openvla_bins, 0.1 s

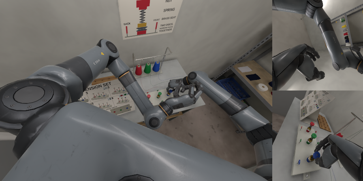R 272 3 723, 0 49 87, -95 -27 15, 5, tips 8 32 122, 25 61 124, 6 45 64, -14 43 56. L 237 -21 422, 41 -80 43, -74 -2 67, 50, tips 17 -13 123, 27 -80 124, 6 -80 125, -13 -40 66. Base. Head 22 62. Camera 742, 0 -47 -88

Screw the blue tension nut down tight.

128 128 129 128 129 132 0 130 129 128 128 128 128 128 128 128 128 128 128 128 128 128 128 128 128 133 128 128 128 128 128 128 128 128 128 128 128 128 128 128 128 128 128
